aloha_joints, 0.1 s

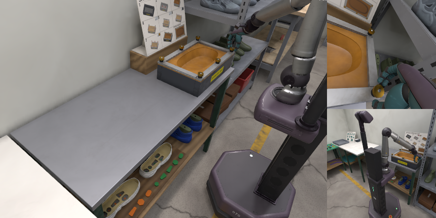R joints 16 8 -20 117 14 19 -15, 440 -235 957, 0 0 -100, 85 -52 0, 39, tips 15 20 124, 24 74 125, 6 74 125, -10 40 66, -21 39 60. Torso joints 600. Base. Camera 57 1066 1509, 42 -64 -64, -81 -59 7
[0.278, 0.138, -0.348, 2.043, 0.249, 0.336, -0.263, 0.41, 0.015, 0.020, 0.124, 0.024, 0.074, 0.125, 0.006, 0.074, 0.125, -0.010, 0.040, 0.066, -0.021, 0.039, 0.060, 0.600, 0.000, 0.000, 0.000]

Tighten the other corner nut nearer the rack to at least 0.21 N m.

[0.357, 0.135, -0.288, 2.041, 0.377, 0.352, -0.449, 0.41, 0.015, 0.019, 0.125, 0.024, 0.074, 0.125, 0.006, 0.074, 0.125, -0.010, 0.040, 0.066, -0.021, 0.039, 0.060, 0.600, 0.000, 0.000, 0.000]
